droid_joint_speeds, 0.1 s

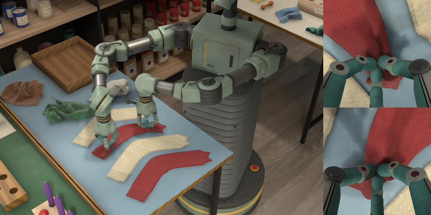R joints 89 44 -97 78 -119 99 94, 573 -323 23, 0 0 -100, 0 100 0, 2, tips 0 -10 143, 7 4 143, -8 5 143. L joints 89 -22 -97 70 -120 100 -83, 391 -228 24, 0 0 -100, -81 -59 0, 0, tips 0 10 143, 5 -5 142, -5 -5 142. Torso joints 281. Base. Camera 1600 472 1315, -68 -35 -65, -44 90 -2

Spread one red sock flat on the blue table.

[0.17, 0.02, -0.02, 0.02, 0.03, 0.17, -0.09, 0.85, 0.000, 0.000, 0.000, 0.000, 0.000, 0.000, 0.000, 0.000, 0.000, 0.18, 0.02, 0.09, 0.03, 0.11, 0.11, -0.05, 0.83, 0.000, 0.000, 0.000, 0.000, 0.000, 0.000, 0.000, 0.000, 0.000, 0.000, 0.000, 0.000, 0.00]
